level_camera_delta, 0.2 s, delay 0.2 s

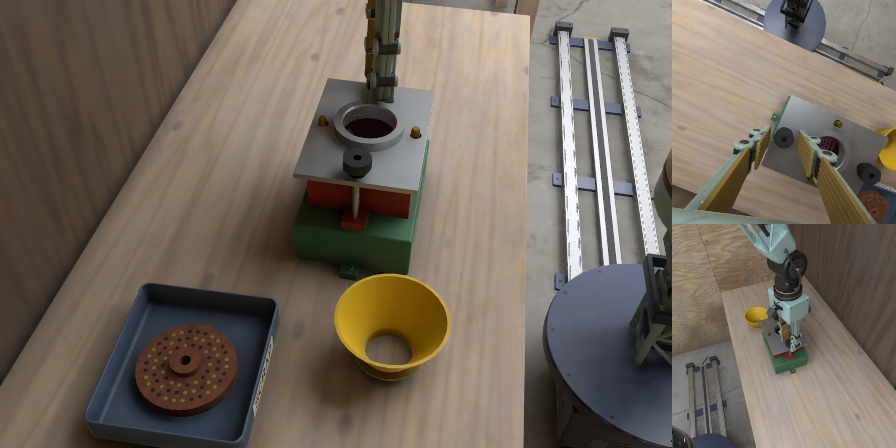R 65 548 824, 0 100 0, 7 0 -100, 52. Camera 1555, 1 72 70, 100 -1 0

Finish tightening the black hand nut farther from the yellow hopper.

R500500500500500500460
